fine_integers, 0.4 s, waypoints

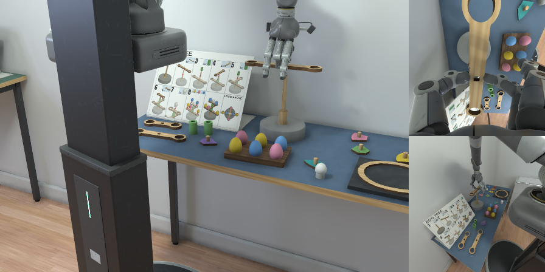R 615 -112 265, 1 0 -100, -97 -25 -1, 25, tips 0 -26 158, 30 95 176, 0 23 159, -30 95 176. Base. Camera -738 -926 668, 69 61 -39, 66 -75 -1
61532,-11207,26523,-24759,19231,-51,2509,0,-2560,15751,3034,9499,17555,0,2279,15908,-3034,9503,17564,0,0,0

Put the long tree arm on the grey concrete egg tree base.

63267,-11692,24796,-24482,19535,-179,1044,0,-2068,15537,3034,9502,17550,0,1492,15601,-3034,9509,17558,17,0,0
